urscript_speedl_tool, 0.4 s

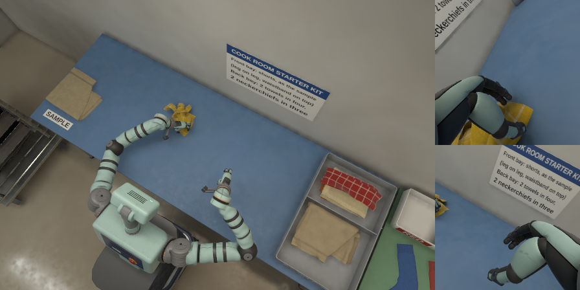R -10 1476 372, -21 93 29, 56 -13 82, 48, tips 13 9 105, 18 70 105, 3 70 105. L -236 1672 699, 3 100 1, -95 3 -32, 43, tips 13 -11 104, 18 -67 105, 3 -67 105. Base. Camera 1707, -2 94 34, 100 2 0

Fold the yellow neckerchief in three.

speedl(in_tool([0.000, 0.000, 0.000, 0.00, 0.00, 0.00]), a=5) # right
rq_move(101) # right
set_thumb([0.000, 0.000, 0.000]) # right
set_index([0.000, 0.000, 0.000]) # right
set_middle([0.000, 0.000, 0.000]) # right
speedl(in_tool([0.001, 0.001, 0.043, 0.00, 0.00, 0.00]), a=5) # left
rq_move(117) # left
set_thumb([0.000, 0.000, 0.000]) # left
set_index([0.000, 0.000, 0.000]) # left
set_middle([0.000, 0.000, 0.000]) # left
set_base([0.000, 0.000, 0.000])
